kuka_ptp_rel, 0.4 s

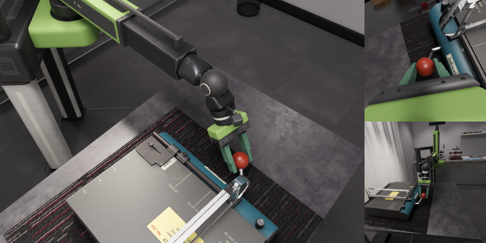R joints 48 211 -3 -59 7, 619 -649 81, 31 -41 -86, -81 -59 -1, 51. Torso joints 700. Camera 439 -1163 909, 2 63 -77, 100 -4 -1

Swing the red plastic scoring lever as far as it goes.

PTP_REL {A1 0.37, A2 29.3, A3 1.51, A4 -9.32, A5 -0.80}
GRIP(45.5)
